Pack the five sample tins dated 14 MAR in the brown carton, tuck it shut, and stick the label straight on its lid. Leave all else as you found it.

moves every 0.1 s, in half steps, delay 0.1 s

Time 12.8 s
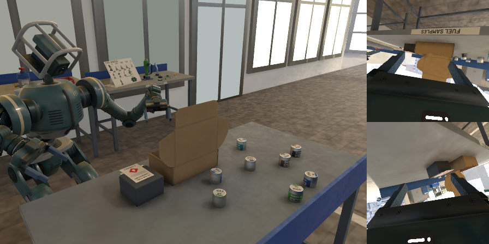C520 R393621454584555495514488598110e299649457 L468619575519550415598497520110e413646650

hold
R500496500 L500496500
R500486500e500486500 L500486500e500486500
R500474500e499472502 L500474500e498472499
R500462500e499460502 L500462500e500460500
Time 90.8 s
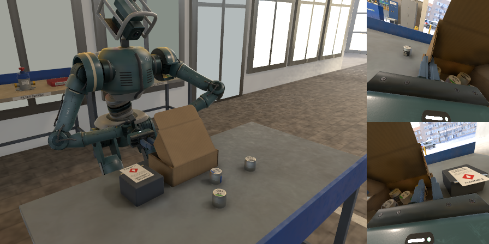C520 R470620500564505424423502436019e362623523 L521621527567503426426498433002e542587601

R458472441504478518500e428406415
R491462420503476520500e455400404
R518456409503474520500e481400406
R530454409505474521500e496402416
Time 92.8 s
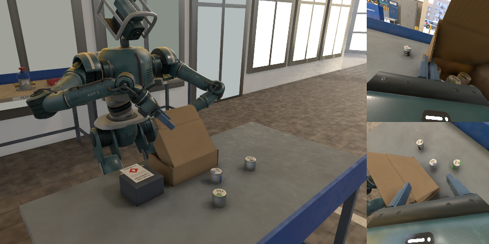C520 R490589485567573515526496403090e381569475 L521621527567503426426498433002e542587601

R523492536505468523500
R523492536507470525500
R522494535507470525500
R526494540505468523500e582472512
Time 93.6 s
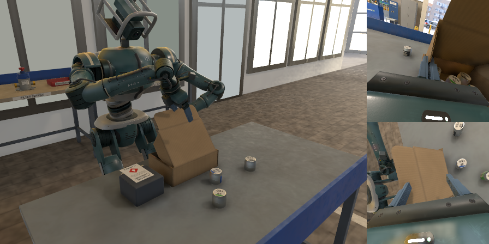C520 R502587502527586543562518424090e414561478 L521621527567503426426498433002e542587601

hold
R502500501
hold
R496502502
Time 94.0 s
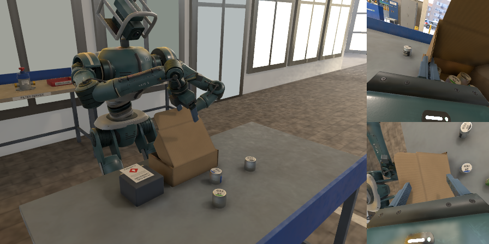C520 R505588506524587544564520426090e420561480 L521621527567503426426498433002e542587601

R476510513502500501500
R459524527503500502500
R460548528503500502500
R475570521
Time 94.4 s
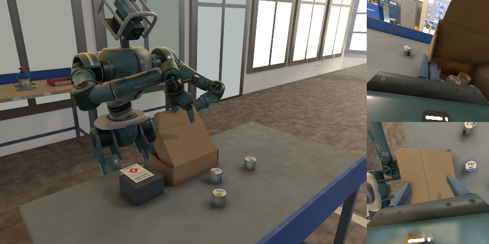C520 R501591509523586544564521426090e415563478 L521621527567503426426498433002e542587601

R493584503e483536500 L503500500
R510582485502500501500e499528504
R518564478504500505500e513522509
R518544478507500507500
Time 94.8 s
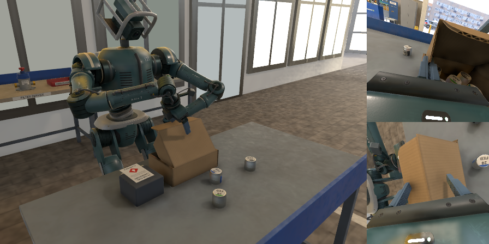C520 R498605511522586547563524426091e412570478 L521621528567503426426498433002e542587602

R515528482509500509500
R513522485509500509500
hold
hold
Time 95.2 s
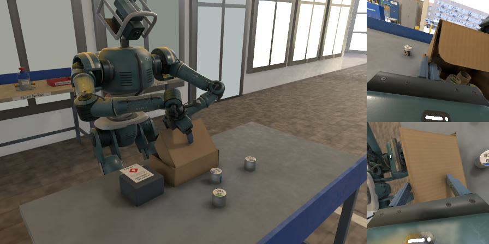C520 R501611508517583553562533429091e417573481 L521621527568504427427499432002e542587601

R502506497500502500500
R502506497
hold
hold
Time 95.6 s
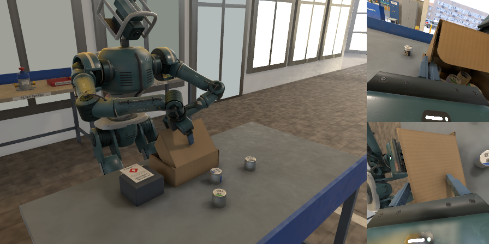C520 R501611507516583554561534429091e417573481 L521621527568504427427499432002e542587601

L498500499499502502515
hold
hold
hold
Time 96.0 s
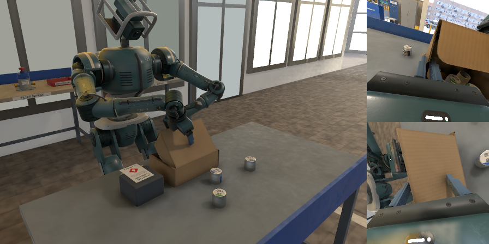C520 R501611507516583554561534429091e417573481 L521621527567504426426498433015e542587601

L497500505
L479500527e494524518
L457498550e487548535
L451498566e485556548
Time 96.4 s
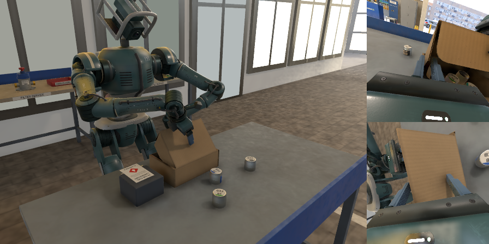C520 R501611507516583554561534429091e417573481 L519621530567504426426498433017e542588603

R501506498497500500500 L462494564504502501500e489546561
R499510502495500497500 L513486544515504503500e515502586
R497516505489500492500 L564476516528508505483e542446593
R493524507482500487500 L587470491535510505500e550408572
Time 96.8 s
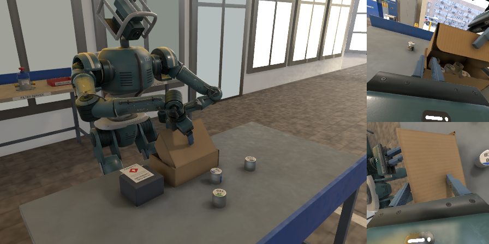C520 R501612508517583552562532428091e417573481 L513620542566509425425501434017e541596616

R490528510480500483500 L580466473535508505500
R490532510477500481500 L565464467536508508500
R491534509477500481500 L546468469535510510500
R493536507477500481500 L526472477535514510500
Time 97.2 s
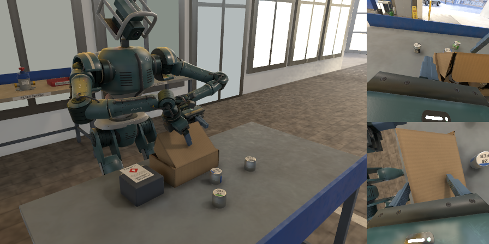C520 R499616510528587540564514425091e410575479 L530612538560531426421513440000e549578628

R495534507477500481500 L508480486532518510500
R497534505478498482500 L495486494531520512500
R498530503482498485500 L488490499528522512500e505452513
R497524500 L489492505528524512500
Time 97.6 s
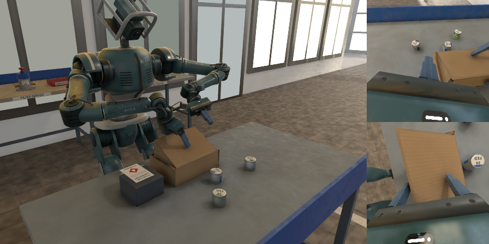C520 R498621512541588525565491424091e403578478 L532607535548552429413519455000e552566631

R498520499497500500500 L491496509526524511500
L496498512524526512500
L502498514524528512500
L508498516524528512500
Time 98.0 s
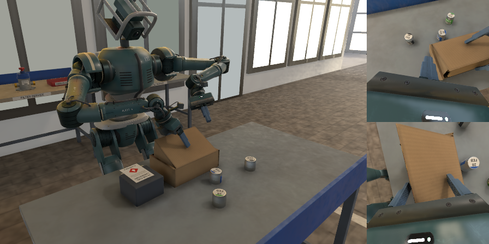C520 R498622512545587521564485425092e401578478 L530605536530568433405518475000e552558636

L510500517524528512500
L513502516522528513500
L516504516521530512500
L516508516522530511500
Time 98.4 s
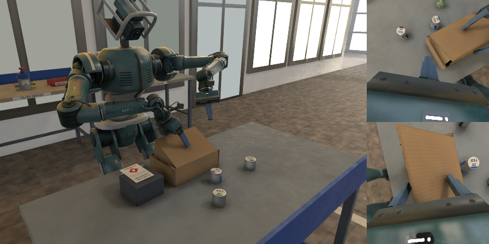C520 R498622512545587521564485425092e401578478 L532605540510580441401511498000e551553642

L514514512522528511500
L509522504520526509500
L507526500517522507500
L503520500509512504500
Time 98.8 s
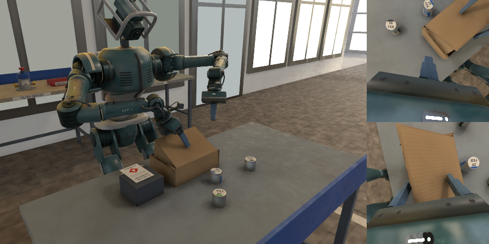C520 R498622512545587521564485425092e401578478 L535607542493588453402502519000e551552641

L501508498504504501500
hold
hold
hold
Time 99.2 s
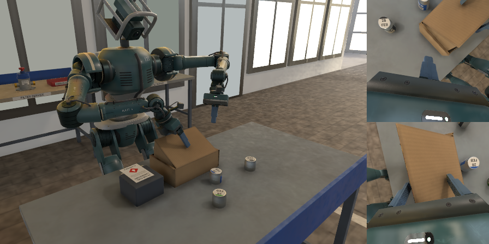C520 R498622512545587521564484425092e401578478 L535610542489590458403500524000e552553639

hold
L501502498
L501504498
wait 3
R496510499500496503500
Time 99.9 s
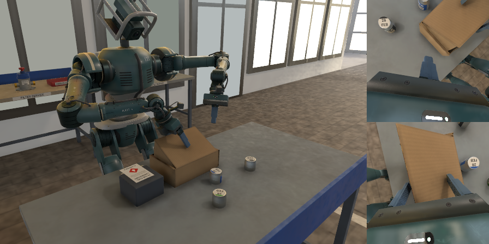C520 R498622512545587521564484425092e401578478 L535610542489590458403500524000e552553638

R494506498500492503492
R495502497
R499502494499498504487
R503502492
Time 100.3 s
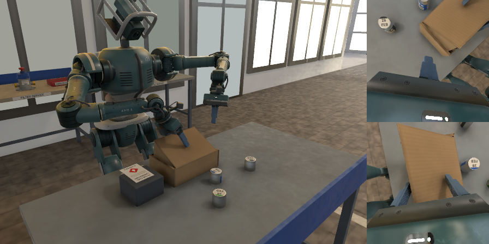C520 R497622511545587522567484427081e401578477 L535610542489590458403500524000e552553638

R503504495
R503504495
R502506497
hold
R501508498
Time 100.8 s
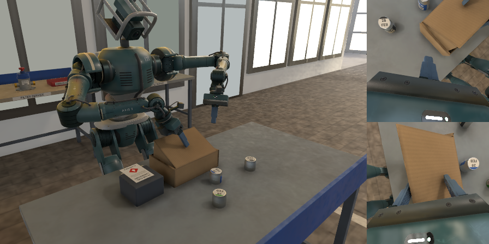C520 R497622511544587522567485427078e401578477 L535610542489590458403500524000e552553638

R501510498
R501512498
R500514500502500501500
R500516500
hold
